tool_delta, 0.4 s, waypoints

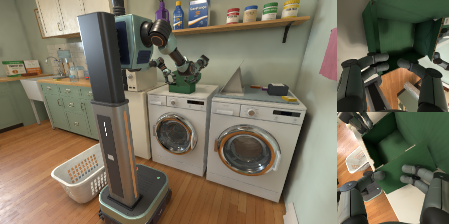R 174 243 1424, -49 80 35, 81 26 52, 32, tips 0 -25 129, 12 25 131, -12 22 129. L 39 259 1494, 54 81 -23, 66 -57 -48, 16, tips 0 17 130, 12 -16 131, -12 -15 131. Base. Camera 1195, -1 35 94, 100 3 0

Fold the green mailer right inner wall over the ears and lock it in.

R493507500486492463502t500498500i500499500m500501501 L497492512498499500512t500500500i500500500m500475508 B500500500
